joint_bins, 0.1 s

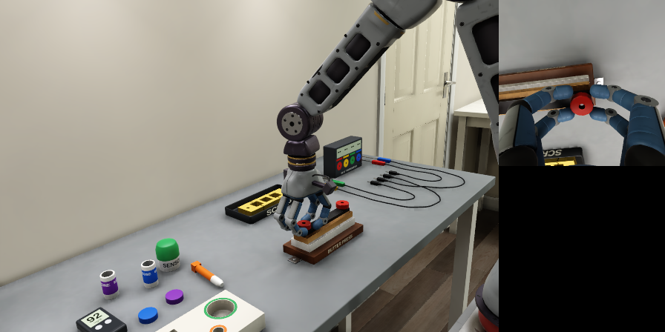R joints -14 15 123 0 43 -70, 715 105 61, 0 0 -100, 10 99 0, 22, tips 19 -19 130, 18 19 130, -18 18 130, -18 -19 131. Torso joints 362. Base. Camera 189 740 483, 70 -64 -30, -69 -72 -7

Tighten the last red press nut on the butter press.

128 128 128 128 128 85 44 128 128 128 128 128 128 128 128 128 128 128 128 128 128 128 128
